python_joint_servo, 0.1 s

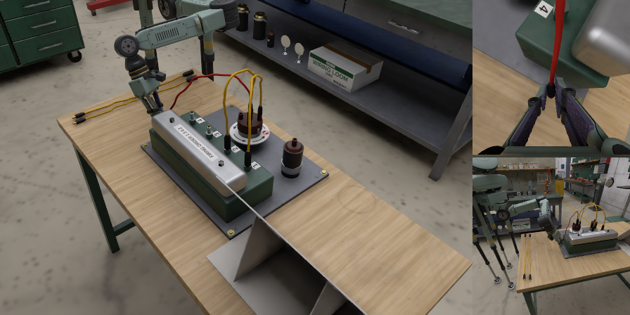R joints -32 103 92 104 -76 -96 50, 777 -93 78, 35 32 -88, 84 -53 14, 14. Torso joints 619. Base. Camera 1867 -32 864, -73 13 -67, 17 99 1
arm.servo_j([-0.564, 1.796, 1.600, 1.813, -1.333, -1.684, 0.867])
arm.gripper.move(0.014)
torso.move(0.619)
base.move(0.000, 0.000, 0.000)

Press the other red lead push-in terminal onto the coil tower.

arm.servo_j([-0.619, 1.864, 1.530, 1.856, -1.385, -1.725, 0.936])
arm.gripper.move(0.000)
